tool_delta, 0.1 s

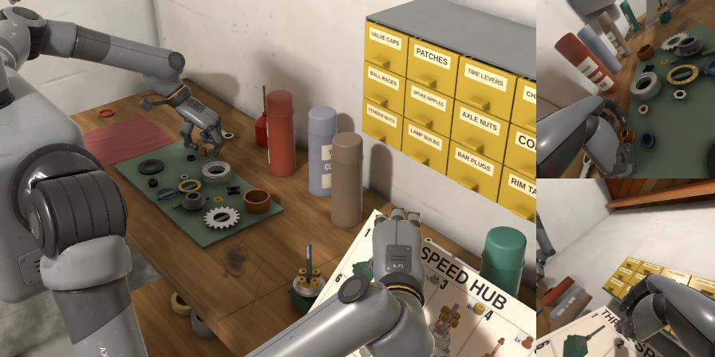R 150 649 815, 16 56 81, 8 -83 55, 12, tips 17 32 124, 25 61 124, 6 61 124, -14 61 121. L -199 864 1468, 1 100 1, -93 1 36, 16, tips 18 -23 108, 26 -69 109, 6 -44 75, -13 -40 66. Base. Camera 1780, -3 54 84, 100 5 0

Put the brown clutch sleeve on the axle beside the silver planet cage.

R500500500t500500500i500500500m500499500r500500500 L501500509500500500501t500500501i500500500m500500500r500500500
